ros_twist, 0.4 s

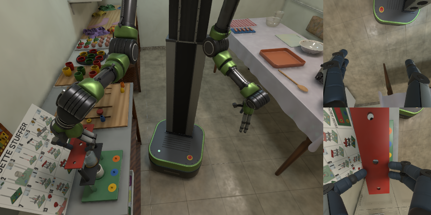R 679 -265 260, 0 0 -100, -30 95 0, 43, tips 0 -30 129, 12 30 131, -12 30 131. L 171 390 24, 0 0 -100, -100 0 0, 126, tips 0 75 145, 12 -74 147, -12 -74 147. Base. Camera 941 119 809, -69 -19 -70, -25 97 -2

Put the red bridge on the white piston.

right_twist: {linear: {x: 0.000, y: -0.001, z: -0.042}, angular: {x: 0.01, y: 0.03, z: 0.02}}
right_gripper: {position: 0.028}
right_thumb: {thumb_x: 0.000, thumb_y: 0.000, thumb_z: 0.000}
right_index: {index_x: 0.000, index_y: 0.000, index_z: 0.000}
right_middle: {middle_x: 0.000, middle_y: 0.000, middle_z: 0.000}
left_twist: {linear: {x: 0.000, y: 0.000, z: 0.000}, angular: {x: 0.00, y: 0.00, z: 0.00}}
left_gripper: {position: 0.126}
left_thumb: {thumb_x: 0.000, thumb_y: 0.000, thumb_z: 0.000}
left_index: {index_x: 0.000, index_y: 0.000, index_z: 0.000}
left_middle: {middle_x: 0.000, middle_y: 0.000, middle_z: 0.000}
cmd_vel: {linear: {x: 0.000, y: 0.000}, angular: {z: 0.000}}
